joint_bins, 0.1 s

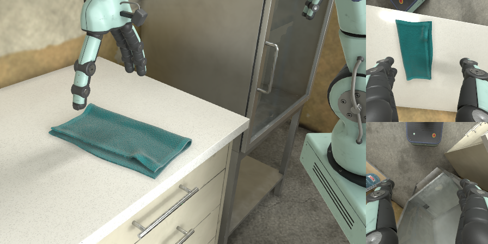R joints -42 35 -6 83 -39 89 -75, 528 60 1153, 0 0 -100, 0 100 0, 152, tips 0 -92 177, 15 90 178, -15 90 178. L joints 44 -2 -26 102 -28 71 -120, 189 692 1093, 0 0 -100, -84 55 0, 152, tips 0 92 176, 15 -90 178, -15 -90 178. Torso joints 536. Camera -496 635 1417, 85 -12 -52, -10 -99 5

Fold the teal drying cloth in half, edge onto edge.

128 128 128 128 128 128 128 255 128 128 128 128 128 128 128 128 128 128 132 128 120 129 133 125 255 128 128 128 128 128 128 128 128 128 128
